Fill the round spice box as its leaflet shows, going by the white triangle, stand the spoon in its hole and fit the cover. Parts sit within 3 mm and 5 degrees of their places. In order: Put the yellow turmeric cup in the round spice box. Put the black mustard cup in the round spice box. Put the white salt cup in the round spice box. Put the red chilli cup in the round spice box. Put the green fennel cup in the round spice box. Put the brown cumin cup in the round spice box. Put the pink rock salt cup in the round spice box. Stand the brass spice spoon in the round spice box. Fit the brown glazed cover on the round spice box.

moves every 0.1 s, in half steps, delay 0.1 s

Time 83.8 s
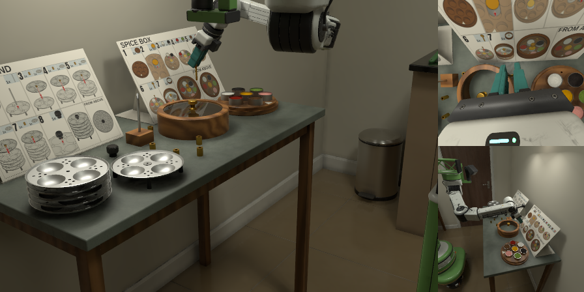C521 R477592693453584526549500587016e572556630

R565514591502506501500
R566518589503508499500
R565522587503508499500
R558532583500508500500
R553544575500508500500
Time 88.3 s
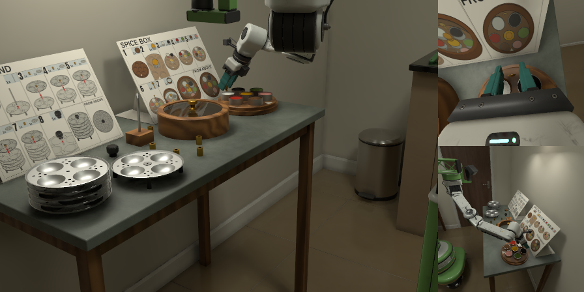C521 R502620727456584532558500581034e558566632

R501464498
R495440488500504500500
R488424470499510502500
R479430444501516503500e568484486
R469450422502522501500e570496479
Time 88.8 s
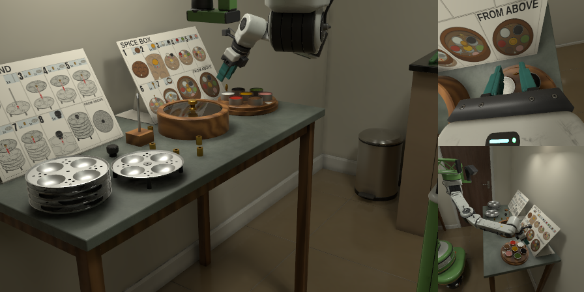C521 R501609724457584533561500579034e565562631

R462470406502524501500e565498476
R461484401501522503500
R462490399501518503500
R460494398502518501500
R460494398502518501500
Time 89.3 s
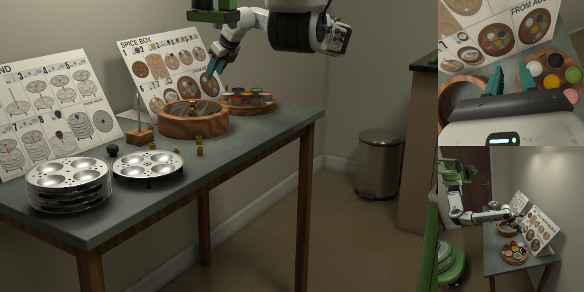C521 R492601700463582543575499566034e580560626

R461494401499518502500
R461494401499518502500
R459496400502520501500
R462502402502520501500
R465512405502520501500
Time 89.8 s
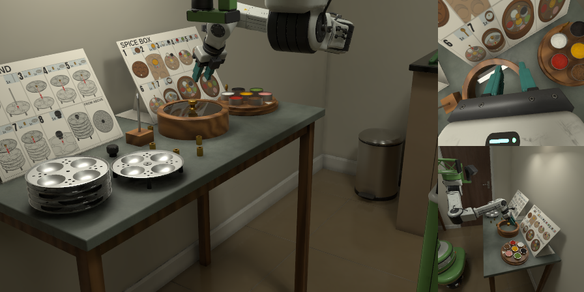C521 R481600674470581551585499552034e580559626

R471522423502518501500
R478530450500514500500
R491526476
R498514492500502500500
hold
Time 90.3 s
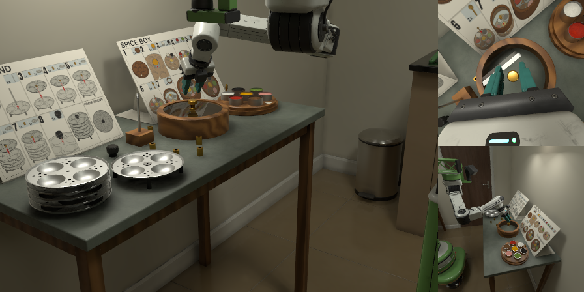C521 R475605657476580555592500540034e572562629

hold
hold
hold
R501518498500500500516
R501536498
R500542500
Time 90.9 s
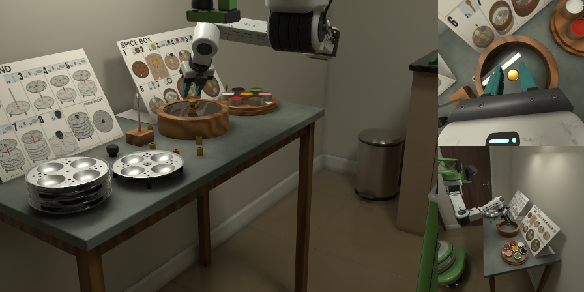C521 R475608656476580555592500540034e572564628

R500536500
R500524500
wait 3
R500498500500500500465
hold
hold
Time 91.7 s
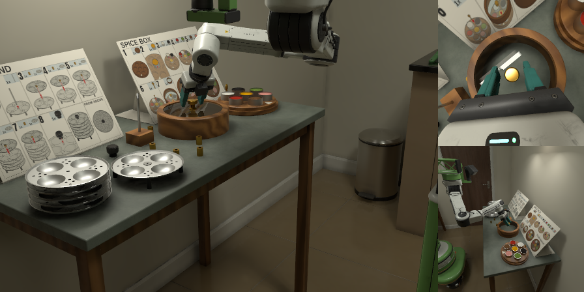C521 R475615657476580555592500540050e572568627

hold
hold
hold
hold
hold
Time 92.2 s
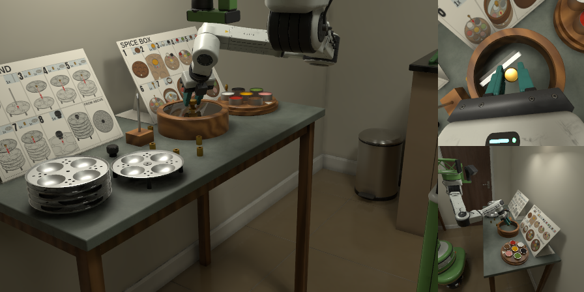C521 R475615657476580555592500540029e572568627

R500486500
R500464500
R504434505500502500500
R513408514500504500500
R528404532500506500500
R543418553502508501500
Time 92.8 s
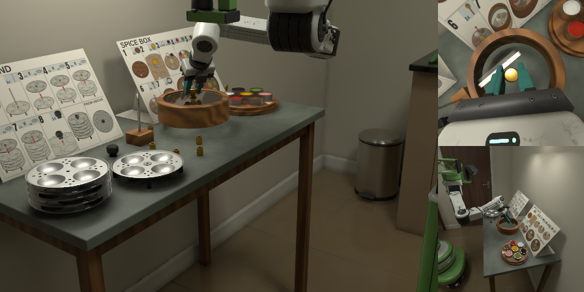C521 R476603658477580555592500539029e572561629

R558442571502508501500
R564462581502506501500
R568478586500506500500
R570486587500506500500
R572490586500506500500
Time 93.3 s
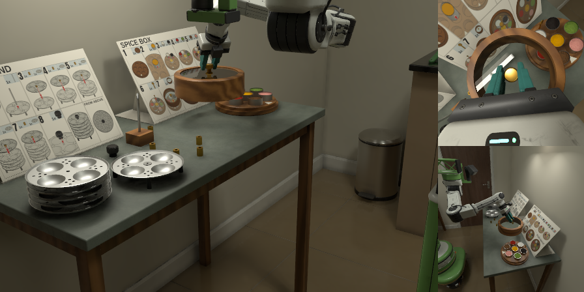C521 R490589676480580556594500533029e583554626

R572490586502506501500
R571490588502506501500
R571492588500508500500
R569500584500508500500
R567508580503506499500
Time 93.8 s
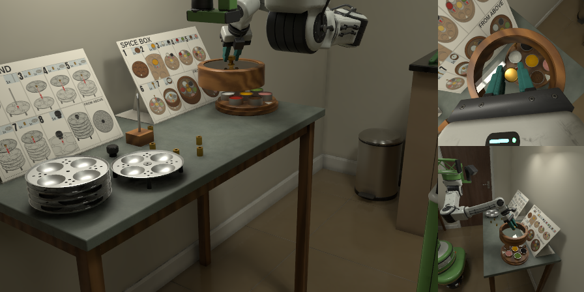C521 R509588700483580557596500528029e589553623

R555518564503506499500
R536528542
R516526521500502500500
hold
hold
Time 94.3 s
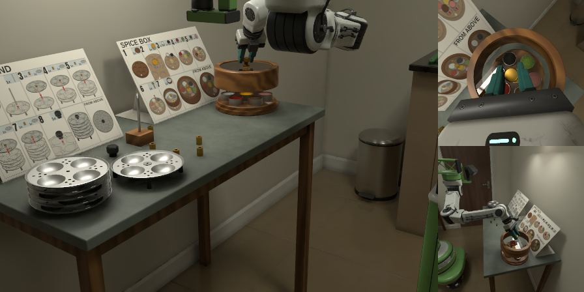C521 R521593715485580558597500524029e589556623

hold
hold
hold
hold
R501514498
R501532498
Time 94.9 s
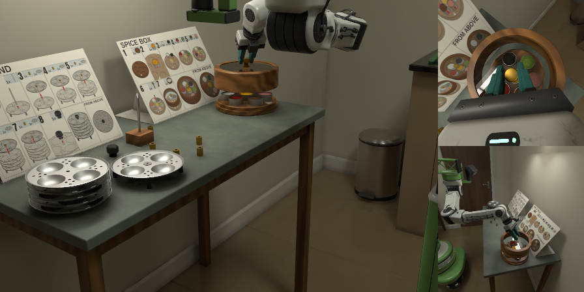C521 R521594715485580558597500524029e588556623

R501548498
R500550500
R501544498
R501528498
R501520498
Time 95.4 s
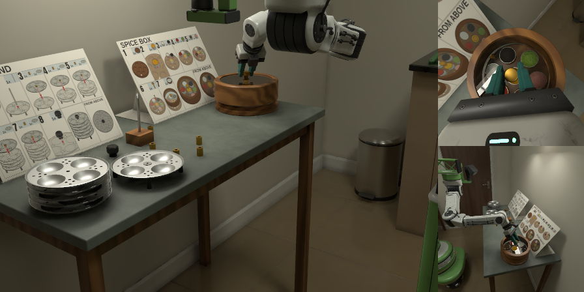C521 R521606715485580558597500524029e588562621

R501516498
R501514498
R501514498
R500508500
hold
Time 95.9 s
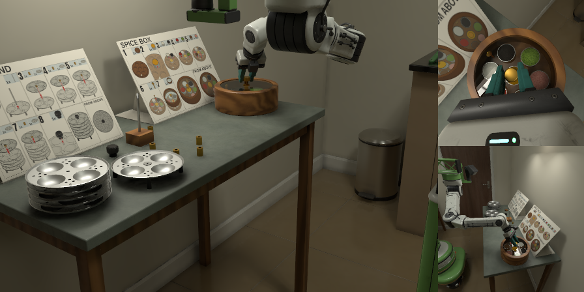C521 R521610715485580559597500524029e588565621

hold
R500498500
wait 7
R500500500500500500531
hold
hold
hold
hold
hold
hold
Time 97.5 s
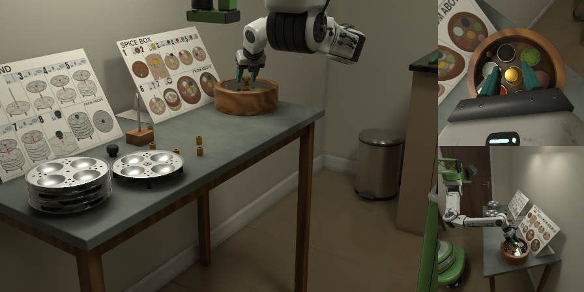C521 R521611715485580558597500524050e588565621

hold
R501494498
R501480498
R502464497
R505444484
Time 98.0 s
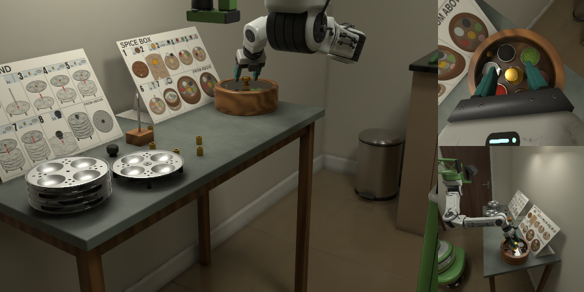C521 R522609715485580558597500524060e588564621

R508432466
R514436444
R517450427
R518462422
R517470427
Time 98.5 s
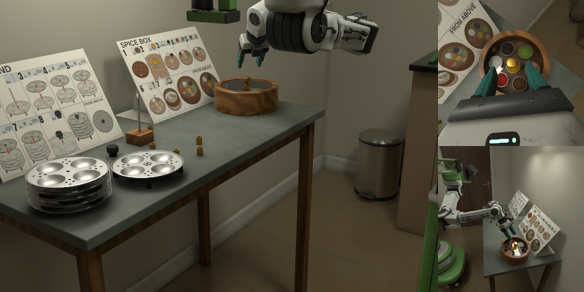C521 R524594704485580559597500524060e597557617

R514478444
R510484462
R504492481
hold
R499500497
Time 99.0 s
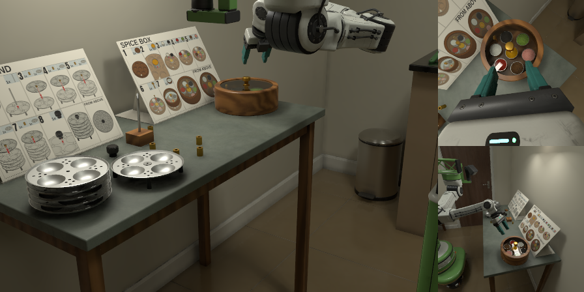C521 R528589691485580559597500524060e604555611

hold
hold
hold
hold
hold
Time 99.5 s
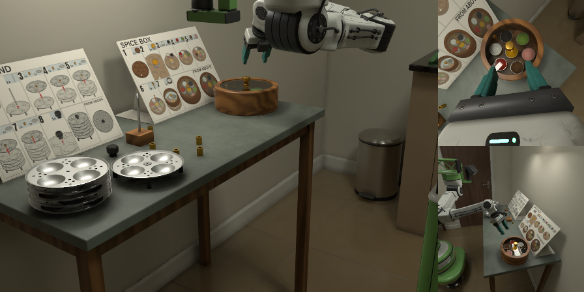C521 R528589691485580558597500524060e604555611

hold
hold
hold
hold
hold
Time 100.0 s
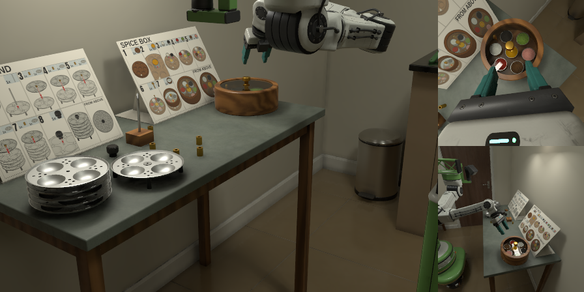C521 R528589691485580558597500524060e604555611

done
